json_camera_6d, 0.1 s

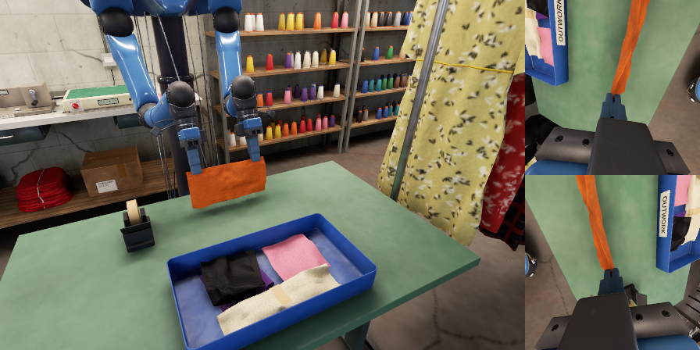R -199 -15 866, 17 97 14, 38 7 -92, 2. L -23 -56 936, 17 97 14, -39 -7 92, 2. Base. Camera 548, -1 -87 -49
{"right": {"position": [-0.199, -0.015, 0.866], "rotation": [0.907, -0.213, 0.363, 0.384, 0.066, -0.921], "gripper": 0.002}, "left": {"position": [-0.023, -0.056, 0.936], "rotation": [-0.906, 0.212, -0.366, -0.388, -0.067, 0.919], "gripper": 0.002}, "base": [0.000, 0.000, 0.000]}

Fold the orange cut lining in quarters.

{"right": {"position": [-0.199, -0.010, 0.868], "rotation": [0.907, -0.214, 0.364, 0.384, 0.063, -0.921], "gripper": 0.003}, "left": {"position": [-0.024, -0.051, 0.937], "rotation": [-0.906, 0.210, -0.366, -0.387, -0.065, 0.920], "gripper": 0.003}, "base": [0.000, 0.000, 0.000]}
